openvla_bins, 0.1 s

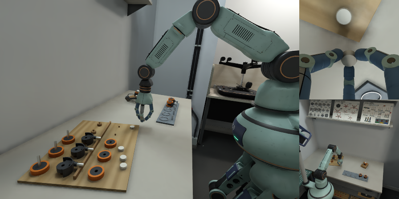R -37 102 801, -9 95 28, 15 -27 95, 22, tips 0 -19 146, 16 9 146, -16 9 146. Base. Camera 391, 9 -95 -29

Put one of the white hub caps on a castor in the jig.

137 122 144 128 132 128 12 128 128 128 128 128 128 128 128 128 128 128 128
